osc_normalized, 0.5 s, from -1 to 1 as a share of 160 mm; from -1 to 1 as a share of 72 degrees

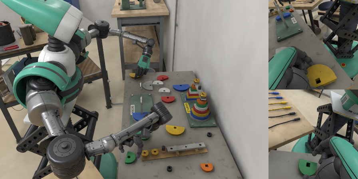R 370 -297 863, -9 -18 -98, -92 40 1, 32, tips 15 14 124, 15 79 125, 6 43 75, -10 40 66, -21 39 59. L 391 346 835, -41 3 -91, 9 100 -1, 34, tips 15 -12 125, 15 -79 126, 6 -43 74, -10 -40 66, -22 -39 60. Base. Camera 423 -850 1531, -3 83 -56, 100 1 -5

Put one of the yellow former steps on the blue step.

[0.000, 0.000, 0.000, 0.000, 0.000, 0.000, 0.34, 0.000, 0.000, 0.000, 0.000, 0.000, 0.000, 0.000, 0.000, 0.000, 0.000, 0.000, 0.000, 0.000, 0.000, 0.000, 0.008, -0.140, 0.166, 0.000, 0.000, 0.000, 0.69, 0.001, -0.073, -0.012, 0.007, 0.070, -0.012, 0.000, -0.002, -0.014, 0.000, 0.002, -0.017, 0.004, 0.001, -0.016, 0.000, 0.000, 0.000]
